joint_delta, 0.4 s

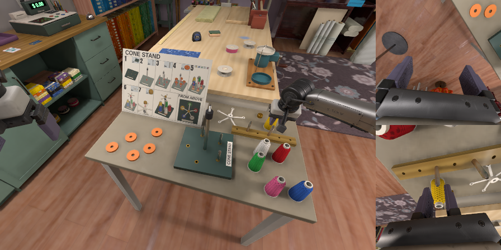R joints 101 66 -111 81 -94 72 52, 564 -541 112, 17 -12 -98, 59 81 0, 25. L joints 118 38 -102 87 112 -97 48, 556 217 335, 0 0 -100, 0 -100 0, 94. Torso joints 577. Base. Head -20 47. Camera 235 -27 607, 64 -23 -73, -34 -94 0

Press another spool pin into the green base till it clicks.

R462494496491492460506500 B500500500 E501500
